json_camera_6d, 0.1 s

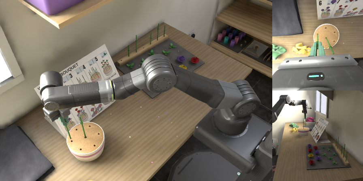R -291 125 1109, 0 65 76, 69 -55 47, 5. Base. Camera 1988, 0 -65 -76
{"arm": {"position": [-0.291, 0.125, 1.109], "rotation": [-0.724, -0.522, 0.451, 0.690, -0.549, 0.471], "gripper": 0.005}, "base": [0.000, 0.000, 0.000]}

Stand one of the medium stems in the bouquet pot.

{"arm": {"position": [-0.288, 0.131, 1.111], "rotation": [-0.724, -0.522, 0.451, 0.690, -0.549, 0.472], "gripper": 0.004}, "base": [0.000, 0.000, 0.000]}
